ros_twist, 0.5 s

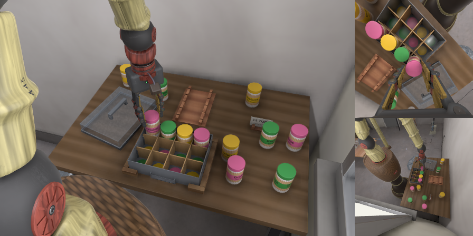R 468 241 122, 0 0 -100, -91 41 0, 47. Base. Camera 46 -237 766, 52 45 -72, 63 -78 -4

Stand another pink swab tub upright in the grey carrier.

twist: {linear: {x: 0.001, y: 0.001, z: -0.059}, angular: {x: 0.00, y: 0.01, z: 0.00}}
gripper: {position: 0.061}
cmd_vel: {linear: {x: 0.000, y: 0.000}, angular: {z: 0.000}}
